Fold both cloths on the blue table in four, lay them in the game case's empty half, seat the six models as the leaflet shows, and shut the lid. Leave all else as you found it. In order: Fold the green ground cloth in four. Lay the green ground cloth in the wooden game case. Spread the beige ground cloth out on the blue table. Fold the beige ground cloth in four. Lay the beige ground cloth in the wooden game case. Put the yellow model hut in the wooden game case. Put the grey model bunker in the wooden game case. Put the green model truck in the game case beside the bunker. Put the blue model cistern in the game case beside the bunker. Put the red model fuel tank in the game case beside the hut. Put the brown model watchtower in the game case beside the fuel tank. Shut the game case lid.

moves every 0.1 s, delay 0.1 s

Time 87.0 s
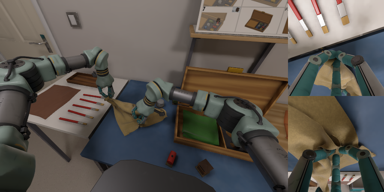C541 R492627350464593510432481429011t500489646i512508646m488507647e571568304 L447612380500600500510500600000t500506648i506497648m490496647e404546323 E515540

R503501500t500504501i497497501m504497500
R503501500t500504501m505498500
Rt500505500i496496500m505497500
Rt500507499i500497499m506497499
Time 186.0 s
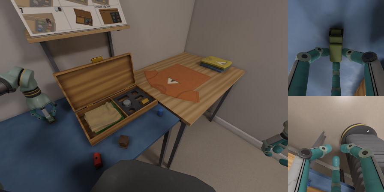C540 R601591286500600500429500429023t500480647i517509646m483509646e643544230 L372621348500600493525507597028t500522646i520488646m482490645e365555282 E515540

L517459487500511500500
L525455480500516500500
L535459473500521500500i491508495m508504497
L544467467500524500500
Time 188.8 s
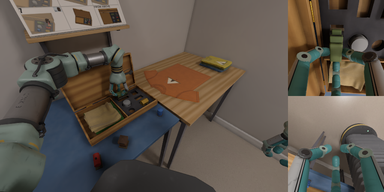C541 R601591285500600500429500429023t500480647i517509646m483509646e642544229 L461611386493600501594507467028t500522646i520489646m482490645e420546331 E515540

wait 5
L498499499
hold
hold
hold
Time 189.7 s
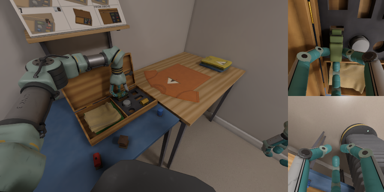C541 R601591285500600500429500429023t500480647i517509646m483509646e642544229 L461612386493600501594507466028t500522646i520489646m482490645e420547331 E515540

hold
L499499499500500499500m506503498
L499500499501500498500
L499501499501499497500
L499503499
L499506499501499498500
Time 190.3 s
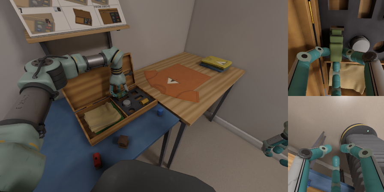C541 R601591285500600500429500429023t500480647i517509646m483509646e642544229 L461613386495600501594506467028t500522646i520489646m482490646e419548331 E515540

L499510499
L499513499
L499513499500500499500
L499511499t500494498i493506497m504503499
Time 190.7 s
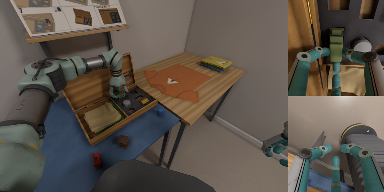C541 R601591285500600500429500429023t500480647i517509646m483509646e642544229 L461617386496600502594504467028t500522646i520489646m482490646e418551330 E515540

L499508499t500498499i498502499m501501499
L500506499t500501500i501500500m499500500
Lt500502500i502499500m498499500
Lt500502500i502499500m498498500
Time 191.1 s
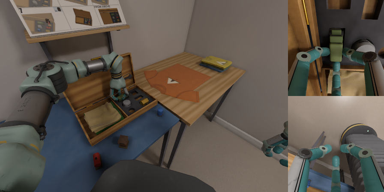C541 R601591285500600500429500429023t500480647i517509646m483509646e642544229 L461619386497600502594504467030t500524646i521488646m481490646e418552330 E515540

hold
Lm499499500
Lt500501500m498499500
Lt500501500m498498500
Lt500502500i501499500
L499495498
L498490496500499500500m499499501
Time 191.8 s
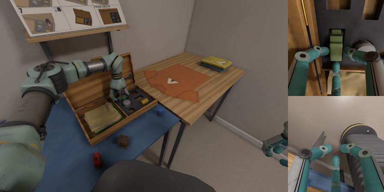C541 R601591285500600500429500429023t500480647i517509646m483509646e642544229 L461620386497600502594504467036t500527646i523487646m477487646e418552331 E515540

L496482489500496500500
L493476480500492500500
L488472466500486499500
L484470453500481499500
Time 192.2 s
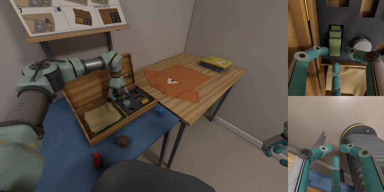C541 R601591285500600500429500429023t500480647i517509646m483509646e642544229 L460616384497600502596504471039t500528646i524486646m476486647e416550329 E515540

L480470442500477499500
L478471436500474499500
L477472433499473499500
L477473432499473498500
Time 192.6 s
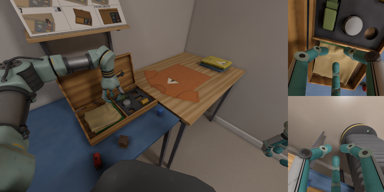C541 R601591285500600500429500429023t500480647i517509646m483509646e642544229 L455607368497600502600503493039t500528646i524486646m476486647e401546322 E515540

L477473432499473498500
L477473433499473499500
L478474436499474499500
L480477442499476499500
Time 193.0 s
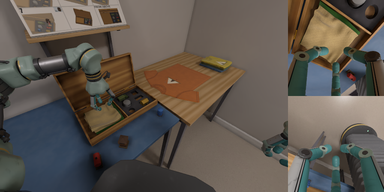C540 R601591286500600500429500429023t500480647i517509646m483509646e642544229 L447597345499600501597501526039t500528646i524486646m476486647e384544309 E515540

L484482454499481499500
L489487467499486500500
L494492480499492500500
L497495490
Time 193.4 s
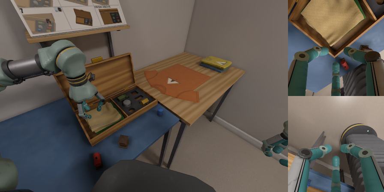C540 R601591286500600500429500429023t500480647i517509646m483509646e642544230 L442592332500600501590500544039t500528646i524486646m476486647e379544303 E515540

hold
hold
hold
B500500501
B500499510
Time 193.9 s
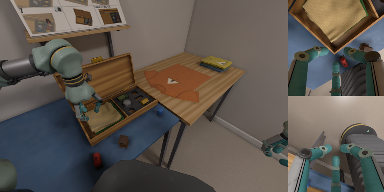C540 R601591286500600500429500429023t500480647i517509646m483509646e642544230 L442591329500600500588500547039t500528646i524486646m476486647e378544302 E515540

B501497525
B502495542
B503493555
B503493562
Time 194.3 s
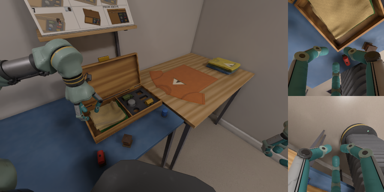C540 R601591286500600500429500429023t500480647i517509646m483509646e643544233 L442591329500600500588500547039t500528646i524486646m476486647e377544300 E515540

B503493563
B502493557
B502495545
B501497529
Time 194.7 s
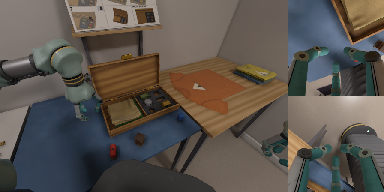C541 R601591286500600500429500429023t500480647i517509646m483509646e642544229 L442591329500600500588500547039t500528646i524486646m476486647e378544302 E515540

B501499513
B501499513
B502498526
B503496544
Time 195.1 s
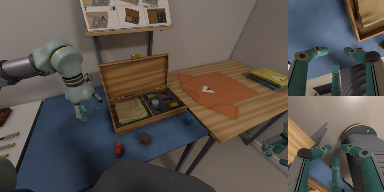C540 R601591286500600500429500429023t500480647i517509646m483509646e642544230 L442591329500600500588500547039t500528646i524486646m476486647e378544302 E515540

B505495556
B505494563
B505495562
B504496555
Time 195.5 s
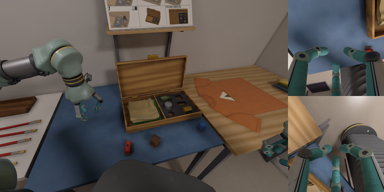C540 R601591286500600500429500429023t500480647i517509646m483509646e642544230 L442591329500600500588500547039t500528646i524486646m476486647e378544302 E515540

B503497543
B502498526
hold
hold
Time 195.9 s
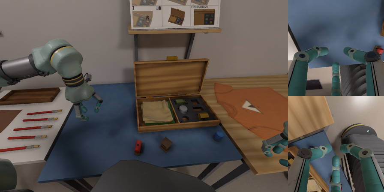C540 R601591286500600500429500429023t500480647i517509646m483509646e642544229 L442591329500600500588500547039t500528646i524486646m476486647e378544302 E515540

hold
hold
hold
R498501504t500493500i506504500m494504500
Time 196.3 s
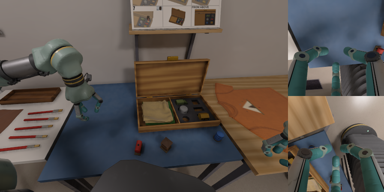C540 R601591286500600500429500429023t500480647i517509646m483509646e642544230 L442591329500600500588500547039t500528646i524486646m476486647e378544302 E515540

R496505511499499500500t500489500i510506500m490506500
R492511522499497499500
R488516533498496499500
R484522544498495499500
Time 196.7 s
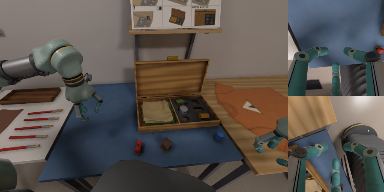C540 R600593290500600499431499428043t500470647i525514646m475514646e642545233 L442591329500600500588500547039t500528646i524486646m476486647e378544302 E515540

R482526551498495499500
R481528556498494499500
R480528557498494499500
R481527553498494499500
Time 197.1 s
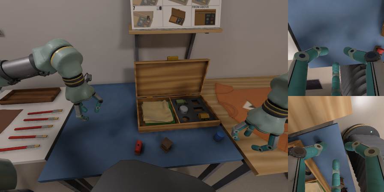C541 R594603308501600496436497424046t500469647i527515646m473515646e635547254 L442591329500600500588500547039t500528646i524486646m476486647e378544302 E515540

R483524547498495499500
R487519536499496499500
R491513526500497499500
R495507514
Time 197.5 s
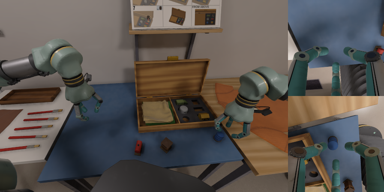C541 R590609321502600494439496421046t500469647i527515646m473515646e629549265 L442591329500600500588500547039t500528646i524486646m476486647e378544302 E515540

hold
hold
R500499500500500500500
hold
hold
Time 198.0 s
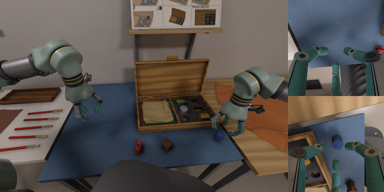C541 R589611323503600494440497420046t500469647i527515646m473515646e627550269 L442591329500600500588500547039t500528646i524486646m476486647e378544302 E515540

R500500498
R500502497
R501507495
R501511494
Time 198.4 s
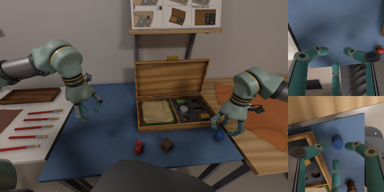C541 R589611323503600493440497420046t500469647i527515646m473515646e627550269 L442591329500600500588500547039t500528646i524486646m476486647e378544302 E515540

R501516494
R500519495
R500519496
R500518497t500504500i497498500m503498500
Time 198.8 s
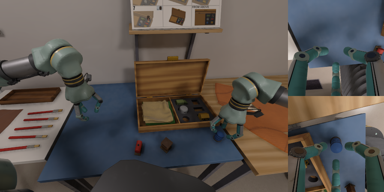C541 R589616322503600494440497420046t500469647i527515646m473515646e628553268 L442591329500600500588500547039t500528646i524486646m476486647e378544302 E515540

R500514498t500512500i490494500m510495500
R500510499t500512500m510495500
Rt500512500i490494500m510494500
Rt500503500i498499500m501499500
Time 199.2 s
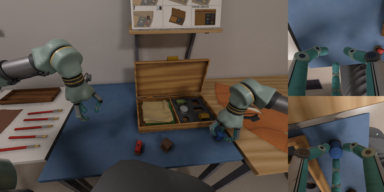C541 R589621321503600493440496420029t500479647i520511647m480512646e628556268 L442591329500600500588500547039t500528646i524486646m476486647e378544302 E515540

R500501499t500503498i496498498m503497498
Rt500506496i491495495m508495495
Rt500509495i488493493m511493494
Ri489494494
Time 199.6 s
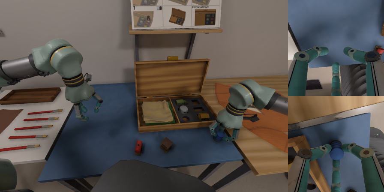C540 R589621322503600494440497420027t500480647i519511647m481511646e628556268 L442591329500600500588500547039t500528646i524486646m476486647e378544302 E515540

Rt500508497i489494495
Rm510494496
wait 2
R500499499
R500495499
R500490499
R497479502500499500500
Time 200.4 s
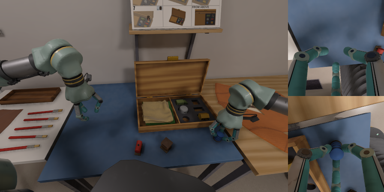C541 R589621322503600493440496420026t500481646i519511646m481511646e628556268 L442591329500600500588500547039t500528646i524486646m476486647e378544302 E515540

R492468506500498500500
R484459513500496500500
R475456520500494500500
R465461528500493500500
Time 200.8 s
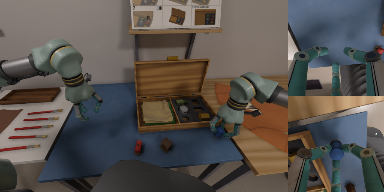C541 R587614324503600494442497419026t500481646i519511646m481511646e626552270 L442591329500600500588500547039t500528646i524486646m476486647e378544302 E515540

R457470534500492500500
R451482540500491500500
R448493543500491500500
R449503541500492500500
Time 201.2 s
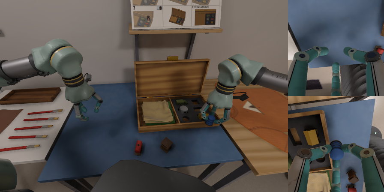C541 R573603336504600494450496414026t500481646i519511646m481511646e611544285 L442591329500600500588500547039t500528646i524486646m476486647e378544302 E515540

R454511537501493500500
R465517528501494500500
R476520519
R487518510
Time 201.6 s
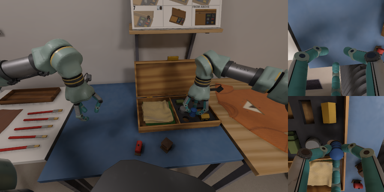C541 R560606346504600494456496410026t500481646i519511646m481511646e600545293 L442591329500600500588500547039t500528646i524486646m476486647e378544302 E515540

R494514504
R498509501
hold
hold
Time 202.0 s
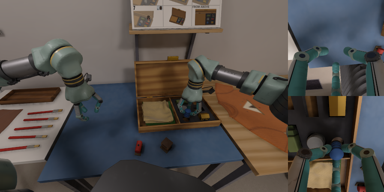C541 R556612349504600494457496410026t500481646i519511646m481511646e596549296 L442591329500600500588500547039t500528646i524486646m476486647e378544302 E515540

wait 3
R501498498
R503499498
hold
R502499498
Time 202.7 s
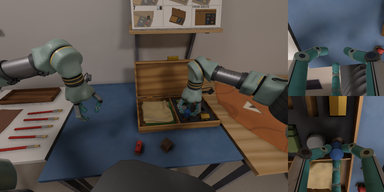C541 R557612349504600494457497410026t500481646i519511646m481511646e596549296 L442591329500600500588500547039t500528646i524486646m476486647e378544302 E515540

hold
hold
R501498497
hold
R502498495501499501500
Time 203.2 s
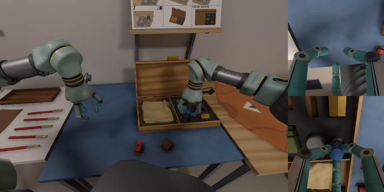C541 R557612349504600494457497410026t500481646i519511646m481511646e597549296 L442591329500600500588500547039t500528646i524486646m476486647e378544302 E515540

R502498495
R502499494502500501500i490495496m511494495
hold
R501500496
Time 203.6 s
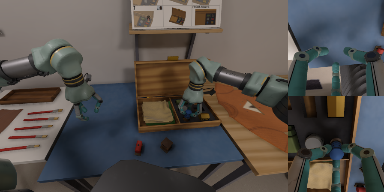C541 R557612348504600495458497409026t500481646i519511646m481511646e598550295 L442591329500600500588500547039t500528646i524486646m476486647e378544302 E515540

R500501497
R501504498
R501507499
R501510499
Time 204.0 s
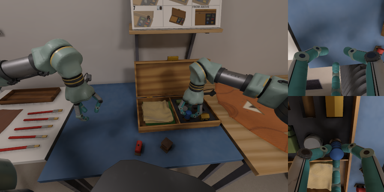C541 R557613347503600496458498409026t500481646i519511646m481511646e599551294 L442591329500600500588500547039t500528646i524486646m476486647e378544302 E515540

R501512499
R500512498
R500511498t500506498i492496497m509496497
R500508498t500502499i497499499m503499499
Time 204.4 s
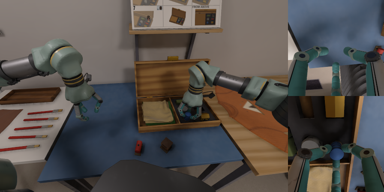C541 R557616347503600496458498409026t500481646i519511646m481511646e599553294 L442591329500600500588500547039t500528646i524486646m476486647e378544302 E515540

R501506499t500499500i501500500m499500500
Rt500498500i502501500m498501500
Rt500497500i503502500m497501500
Rt500496500i503502500m497502500
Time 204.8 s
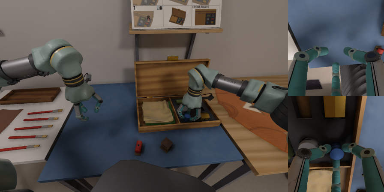C541 R557619347503600496458498409029t500479647i520512647m480512647e599554294 L442591329500600500588500547039t500528646i524486646m476486647e378544302 E515540

Rt500496500i502501500
Rt500496500m499500500
hold
R500498498
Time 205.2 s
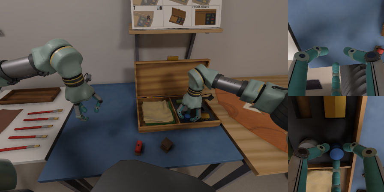C541 R557619347503600496458498409037t500474647i523513646m477514647e599554294 L442591329500600500588500547039t500528646i524486646m476486647e378544302 E515540

R500494498
R499489498500499500500t500496500i504502500m497502500
R495482495500497500500t500495500i505503500m495503500
R489478491500493501500
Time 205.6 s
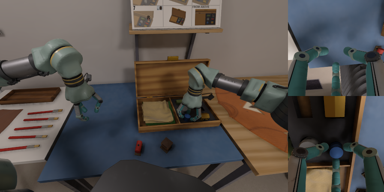C541 R557617347503600496458498409040t500471647i524514646m476514647e599554294 L442591329500600500588500547039t500528646i524486646m476486647e378544302 E515540

R476479483500485501500
R463483475500477502500
R451490467501470503500
R443495461500466504500
